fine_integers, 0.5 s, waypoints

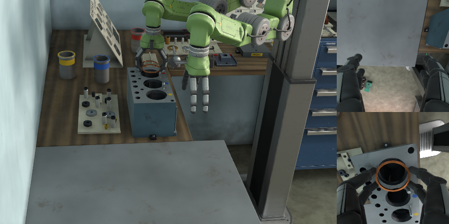R 491 25 177, 0 0 -100, -99 17 0, 66, tips 18 -41 146, 18 41 146, -18 40 146, -18 -41 147. L 417 480 292, 0 0 -100, 0 -100 0, 126, tips 18 74 147, 18 -74 147, -18 -74 147, -18 74 147. Base. Camera 745 1770 1017, -16 -85 -51, -99 15 6
49141,2453,17731,20243,-23998,39,6625,1824,-4143,14628,1842,4082,14639,-1842,3993,14636,-1842,-4073,14651,41710,48039,29153,31405,1,-25,12610,1842,7400,14657,1842,-7408,14653,-1842,-7409,14653,-1842,7407,14654,0,0,0

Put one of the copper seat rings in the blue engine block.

49226,2379,16958,20242,-23997,45,5116,1784,-3701,14655,1842,3353,14558,-1842,3339,14539,-1842,-3293,14568,41712,48059,29142,31414,0,-10,12610,1842,7400,14657,1842,-7408,14653,-1842,-7409,14653,-1842,7407,14654,-8,0,1
